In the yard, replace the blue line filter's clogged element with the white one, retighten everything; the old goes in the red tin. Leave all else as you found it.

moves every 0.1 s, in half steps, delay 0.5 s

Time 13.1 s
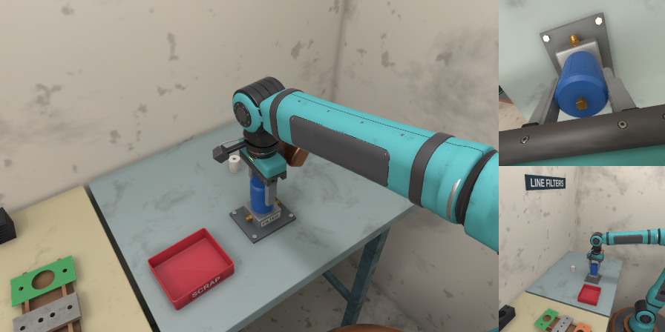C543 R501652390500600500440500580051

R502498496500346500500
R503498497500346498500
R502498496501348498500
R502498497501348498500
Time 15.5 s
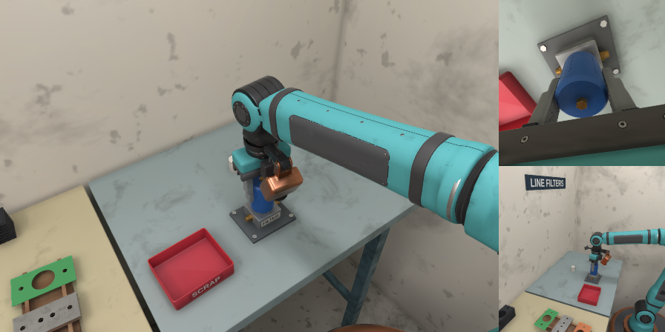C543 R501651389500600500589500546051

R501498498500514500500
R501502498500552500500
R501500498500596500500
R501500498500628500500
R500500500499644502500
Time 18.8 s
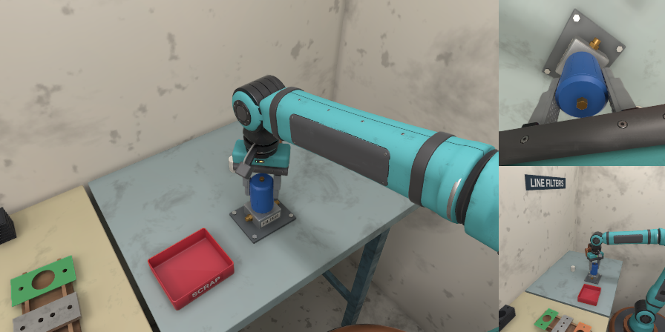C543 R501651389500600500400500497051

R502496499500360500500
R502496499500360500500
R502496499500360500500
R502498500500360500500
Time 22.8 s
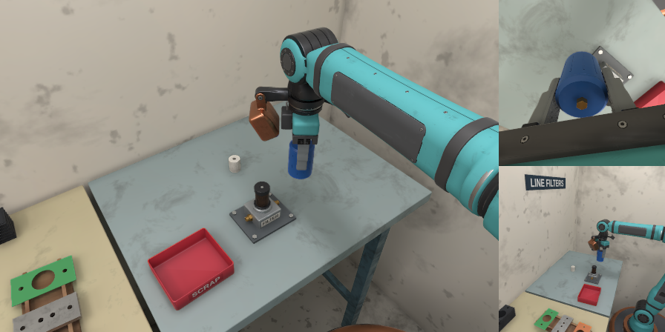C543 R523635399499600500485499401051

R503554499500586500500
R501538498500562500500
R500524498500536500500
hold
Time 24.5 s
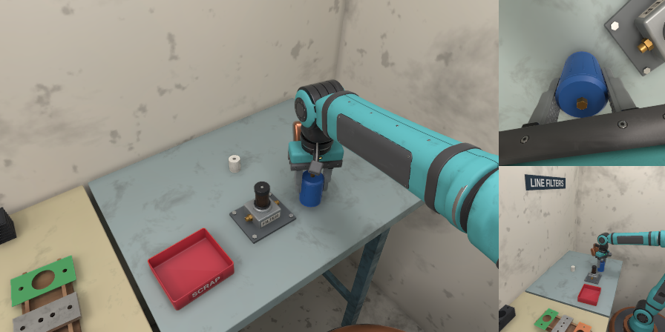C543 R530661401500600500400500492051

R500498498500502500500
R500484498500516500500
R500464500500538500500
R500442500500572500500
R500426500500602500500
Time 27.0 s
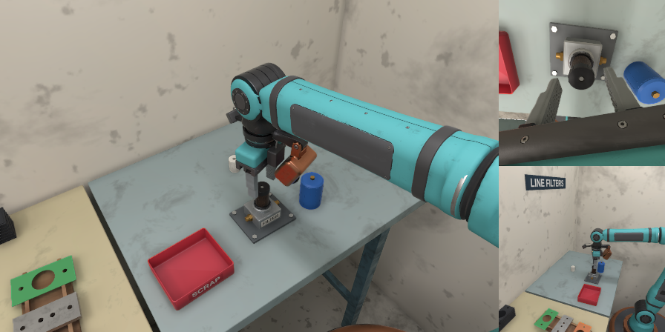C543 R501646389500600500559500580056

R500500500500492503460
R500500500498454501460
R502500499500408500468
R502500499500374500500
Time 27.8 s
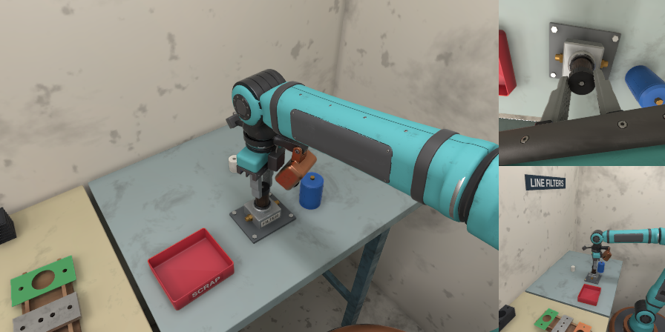C543 R501648389500600500551500586030

R501500498500348500500
R501500498500346500500
R501500499500346500500
R502500499501346502500
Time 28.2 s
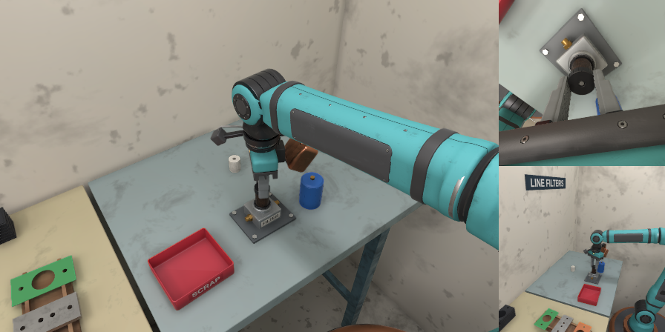C543 R501648389500600500477500597030

R501500497501348502500
R502500498500348500500
R502500498500348500500
R502500498500348500500
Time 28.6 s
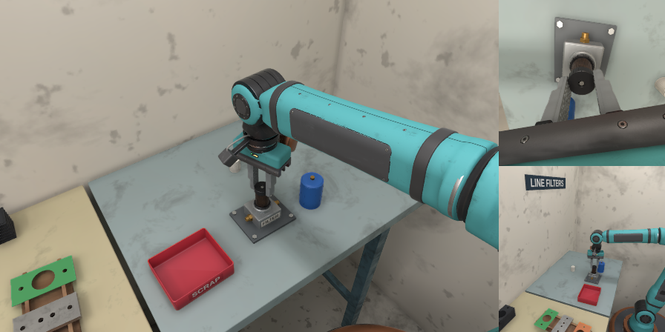C543 R501648389500600500412500548030

R501500498500346500500
R501498498500346500500
R502498499500346500500
R502498499500348500500
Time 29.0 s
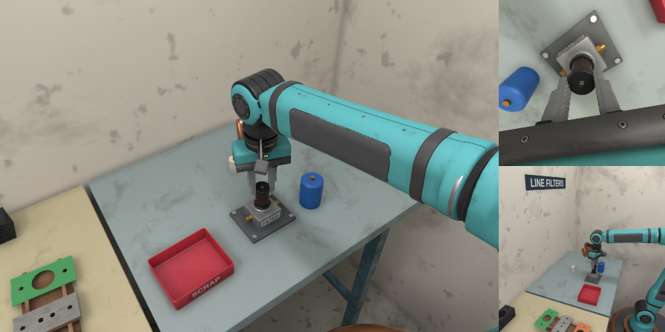C543 R501648389500600500409500458030

R502498499500348500500
R502498498500348500500
R502498498500348500500
R503498499500348500500
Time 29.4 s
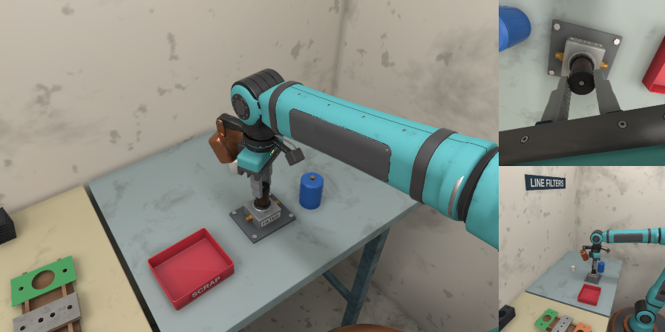C543 R501648389500600500461500408030

R503498499500346500500
R501498499499346499500
R502498499499346498500
R502498499499348498500
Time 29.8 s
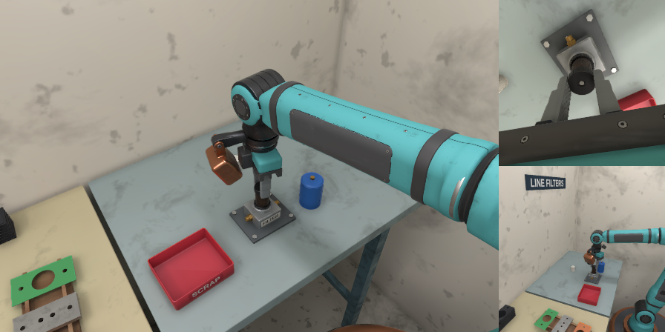C543 R501648389500600501542501409030

R502498500500356498500
R502498500500394498500
R502498500500438498500
hold
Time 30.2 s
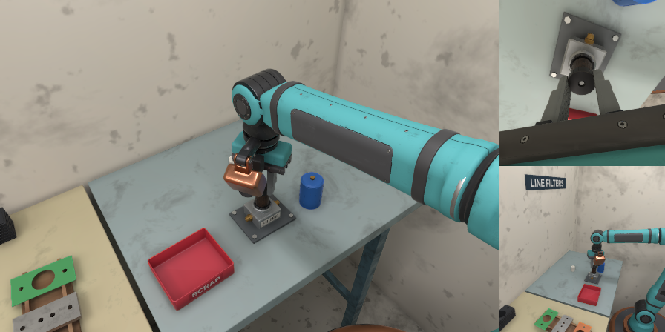C543 R501648389499600500595501470030

hold
hold
hold
R501498498501504498513
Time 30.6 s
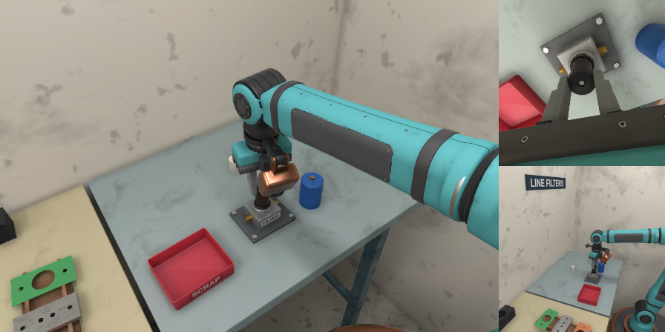C543 R501648389499600500592501540030

R501498498501514498500
R501500498501552498500
R500500500500594500500
R500500500500628500500
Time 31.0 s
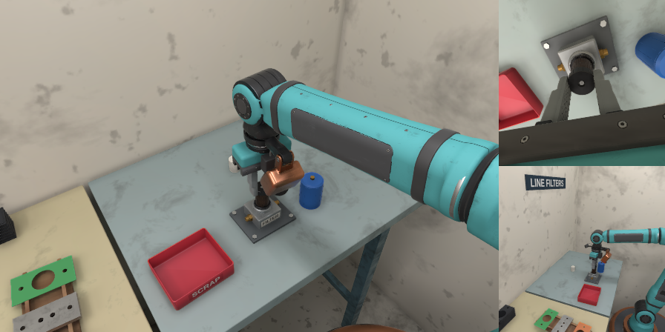C543 R501648389499600500589501546030

R502498501500642500500
R502498498500648500500
R502500498500650500500
R501500497501652502500
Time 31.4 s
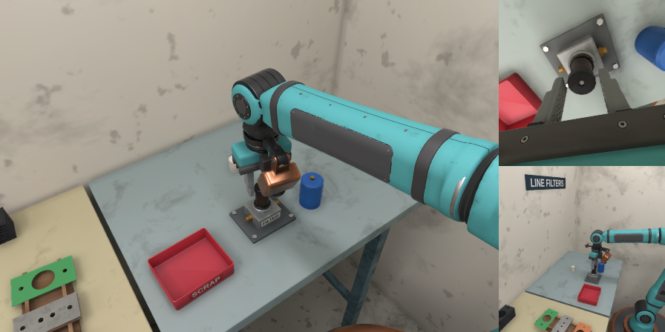C543 R501648389500600500597500526043

R502500499501652502500
R501498499501650501500
R500498500499650502500
R500498500499650502500
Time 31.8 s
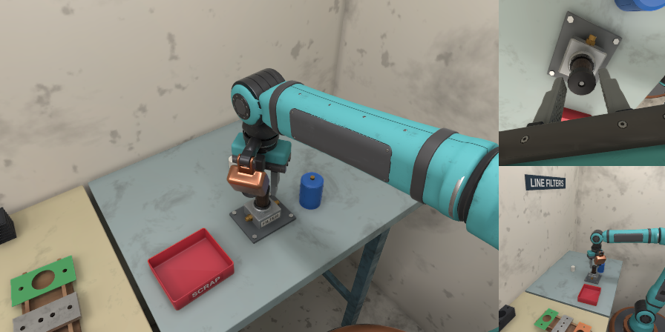C543 R501648389500600500591500459043

R500500500500652500500
R502500498500652500500
R502500498500652500500
R501498497500650500500
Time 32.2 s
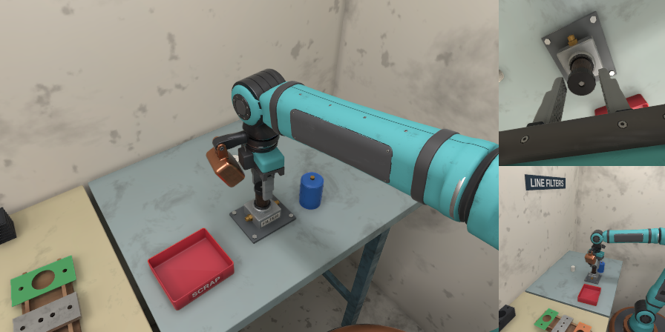C543 R501648389500600500531500405043

R502498499500650500500
R500498500500650500500
R500500500500652500500
R500500500500652500500
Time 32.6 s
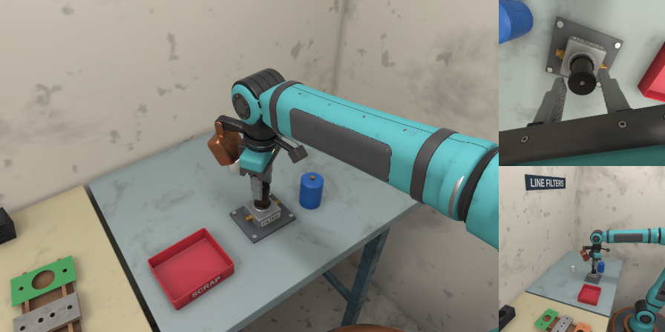C543 R501648389500600500451500413043

R500500498500652500500
R502498498500650500500
R501498498500650500500
R502498499500650500500
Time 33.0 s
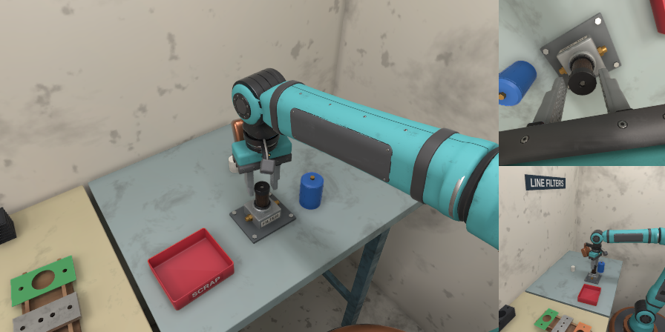C543 R501648389500600500403500477043

R500500500500652500500
R500500500500652500500
R500500500500652500500
R500498498498650500500
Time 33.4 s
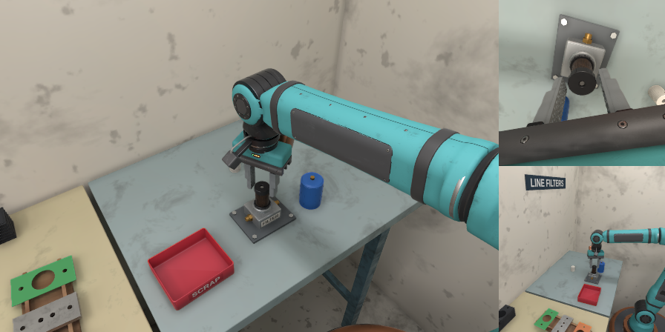C543 R501648389499600500417500556043

R502498498498644500500
R502498498498608500500
R502500499500560500460
R500500500500486500460
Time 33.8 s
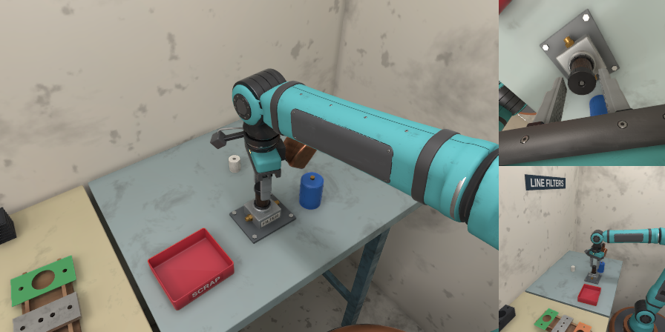C543 R501648389500600501485499599043

R500500500500422500461
R500500500500376500500
R500498500500356500500
R500498500500350500500
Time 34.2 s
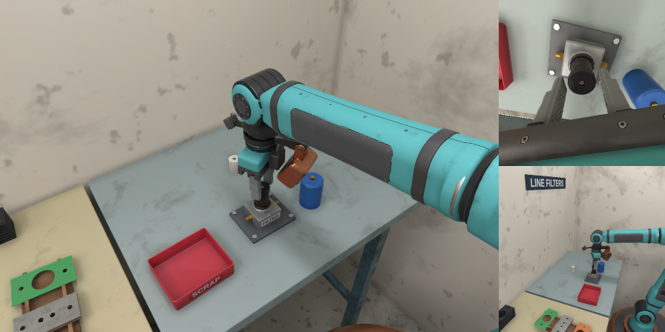C543 R501648389500600500556500583039

R500498498500348500500
R500498498500348500500
R501498498500348500500
R501498498500346500500
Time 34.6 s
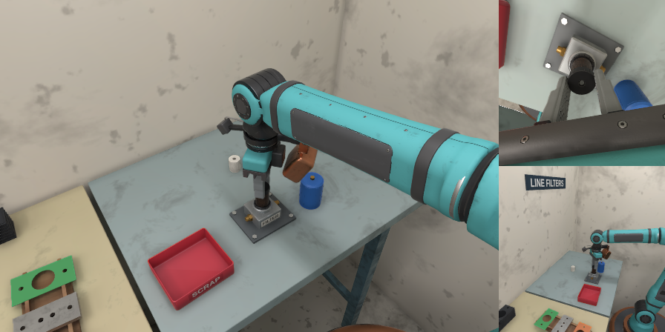C543 R501648389500600500518500598032

R501498499500346500500
R500498497500346500500
R501498497500348500500
R502498498500348500500
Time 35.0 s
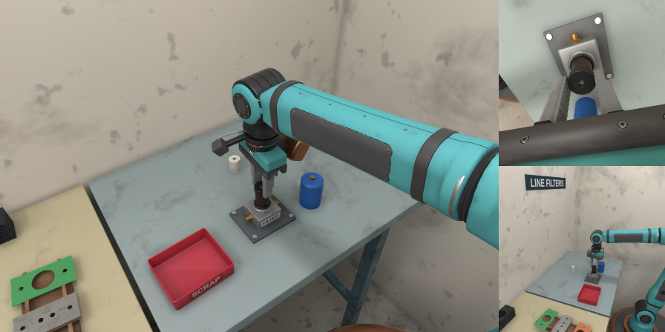C543 R501648389500600500440500580032

R502498498500348500500
R502498498500348500500
R502498496500346500500
R502498497500346500500
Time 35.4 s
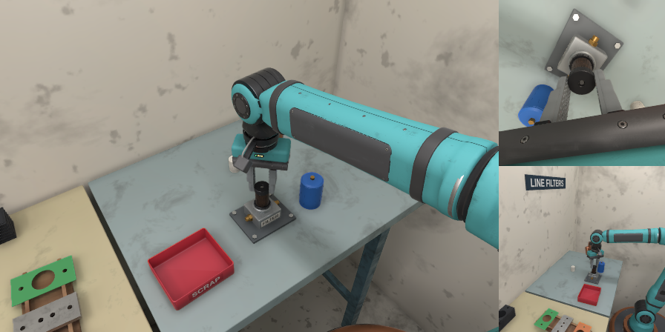C543 R501648390500600500400500509032

R503498497500346500500
R503498498500348500500
R502498499500348500500
R502498498500348500500
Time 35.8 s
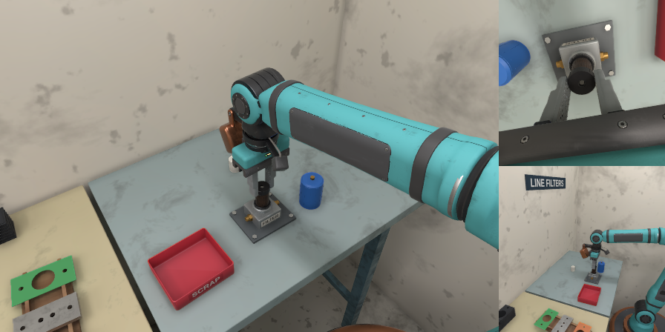C543 R500648389500600500434500425032

R502498498500348500500
R503498499500348500500
R503498499500346500500
R503498500500346500500
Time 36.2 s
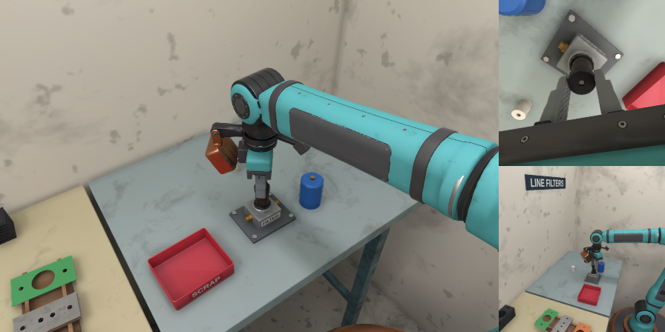C543 R500648389500600500501500400032

R503498500500346500500
R502498499500348500500
R502498500500356500500
R502498500500394500500
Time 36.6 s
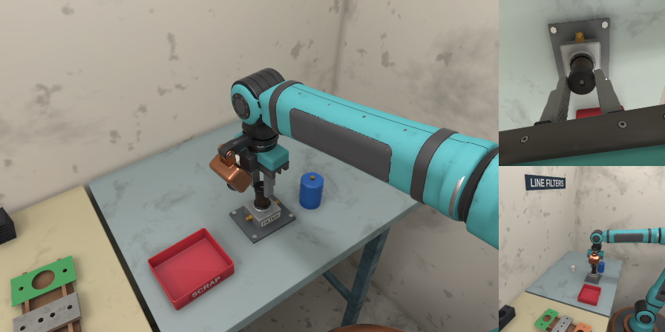C543 R501648389500600500575500434032

R502498500500438500500
hold
hold
hold
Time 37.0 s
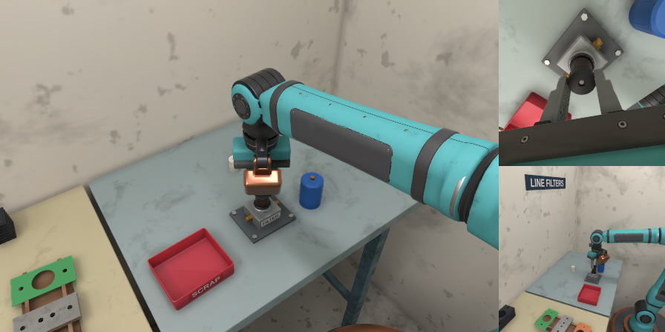C543 R501648389500600500598500521032

hold
R500498500500504500511
R500500500500514500500
R500500500500554500500
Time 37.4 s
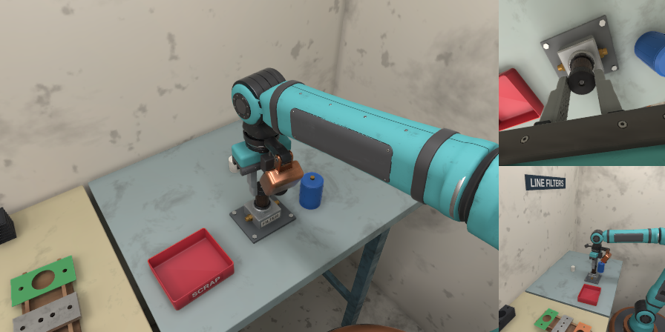C543 R501648389500600500589500546032

R501500498500596500500
R501498498500628500500
R502498499500642500500
R502498500500648500500
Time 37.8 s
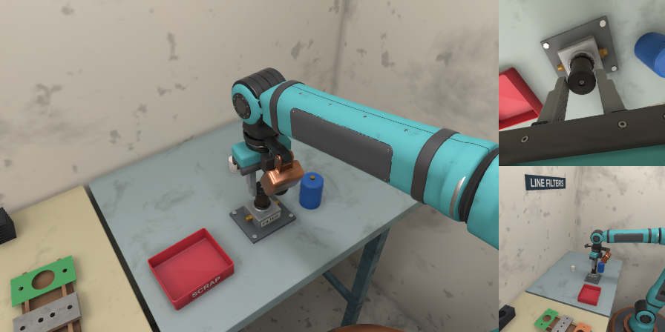C543 R501647389500600500589500545043

R502500500500650502500
R500500500501650502500
R501500497501650502500
R501498499500652500500
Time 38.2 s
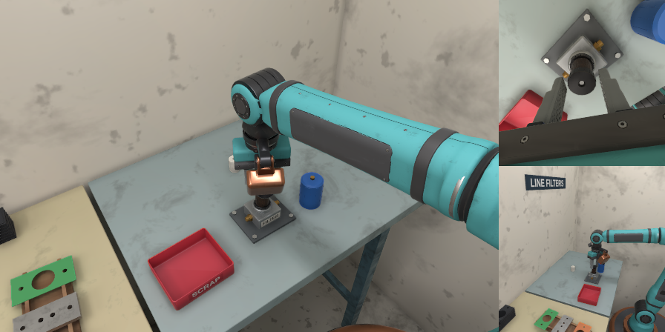C543 R501648389500600500600500497043

R501498498500652500500
R501498498500652500500
R500500498500650500500
R500500498500650500500
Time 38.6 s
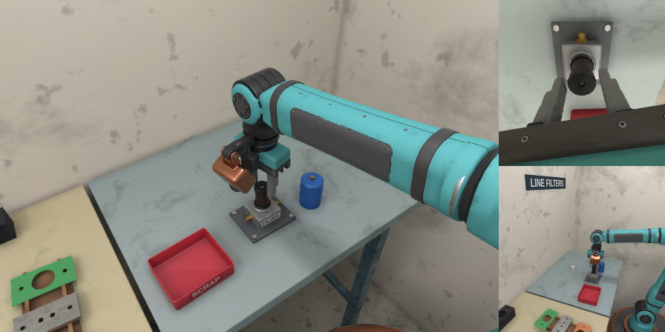C543 R501648389500600500559500419043

R500500500500650502500
R502498499501652502500
R502498499500652500500
R501498499500652500500
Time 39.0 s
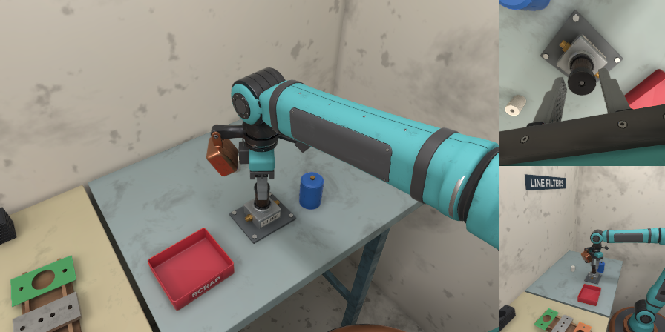C543 R501647389500600500480500402043

R500500500500650500500
R500500500500650500500
R500500498500650500500
R502498498500652500500
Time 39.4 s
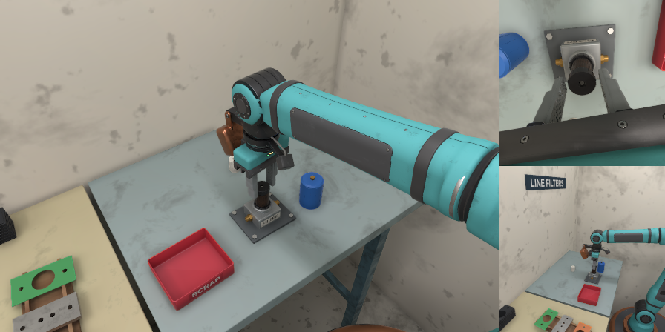C543 R501648389500600500420500440043

R501498498500652500500
R502498499500652500500
R500500500500650500500
R500500500498650499500
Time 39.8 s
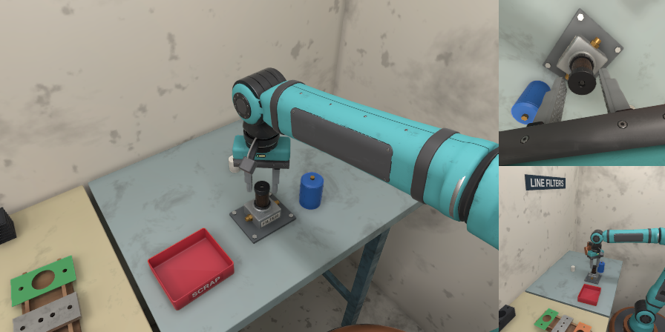C543 R501648389499600500402499518043

R500500500498650499500
R501498498498652499500
R502498498500644500500
R502498498500608500500
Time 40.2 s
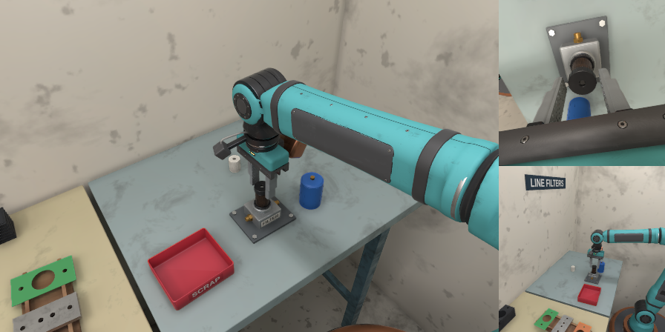C543 R501647389500600501456499590043

R502500499500560500460
R500500500500486500460
R500500500500422500468
R500500500500376500500
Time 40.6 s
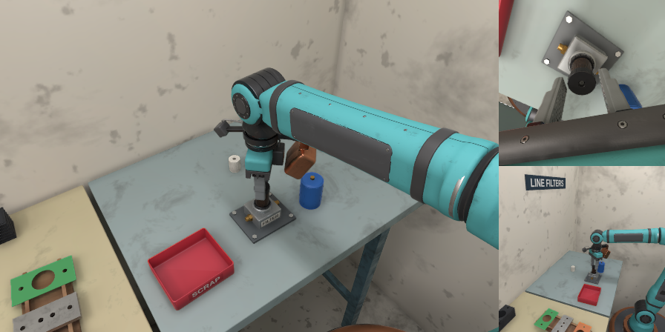C543 R501648389500600500535500594043

R500500500500356500500
R500500500500350500500
R500500498500348500500
R500500498500348500500
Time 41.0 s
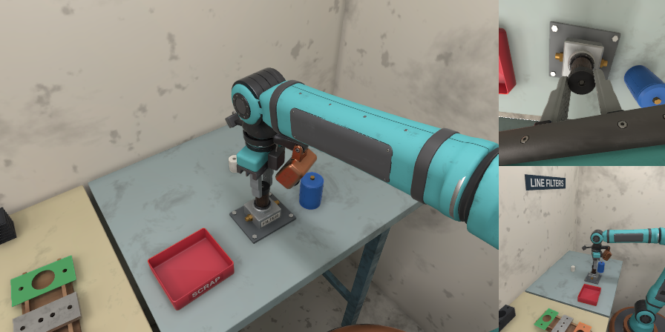C543 R501647389500600500544500590031

R501500498500348500500
R501498498500348500500
R500498497500348500500
R500498497500348500500
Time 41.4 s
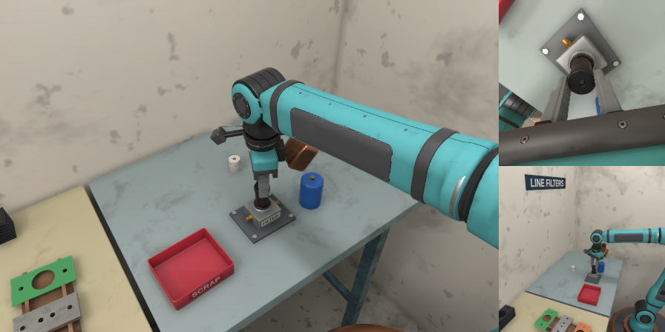C543 R501647389500600500467500594031

R501498497500346500500
R502498498500346500500
R502498498500346500500
R502498498500348500500
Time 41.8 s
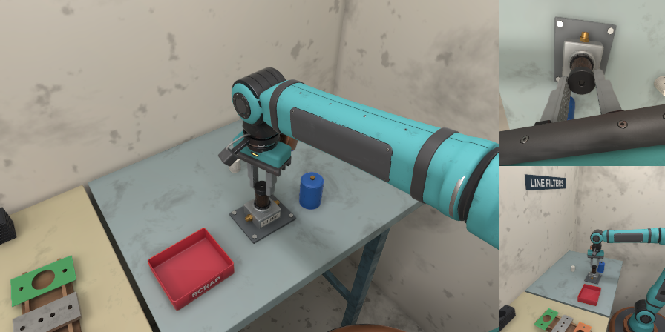C543 R501647390500600500408500539031

R502498496500348500500
R502498497500348500500
R503498497500348500500
R503498498500348500500
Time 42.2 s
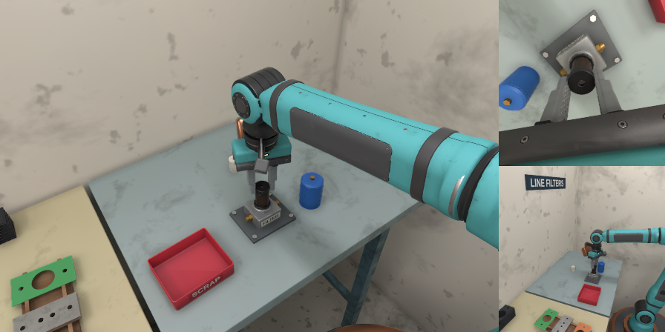C543 R501647390500600500409500458031

R504498499500346500500
R502498498500346500500
R502498498500346500500
R503498499500348500500
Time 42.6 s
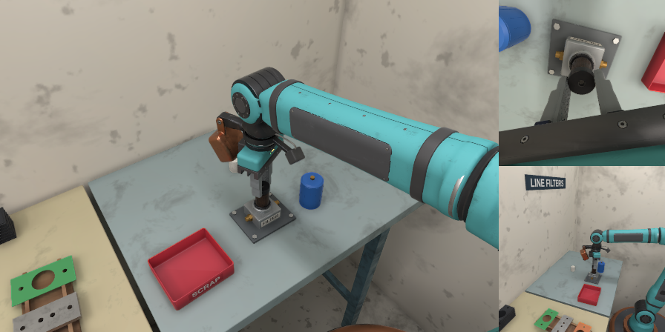C543 R500647389500600500460500408031

R503498499500348500500
R503498500500348500500
R503498500500348500500
R502498499500346500500
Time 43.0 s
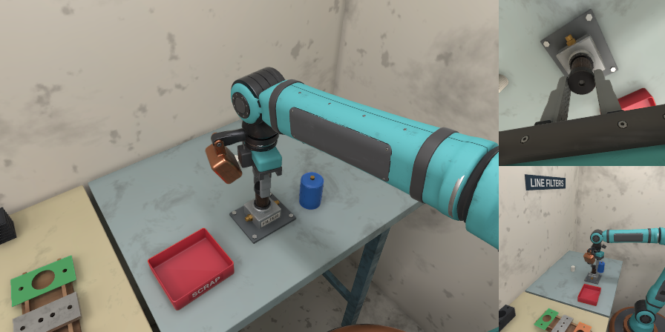C543 R500647389500600500551500414031

R502498500500354500500
R502498500500394500500
R502498500500438500500
hold
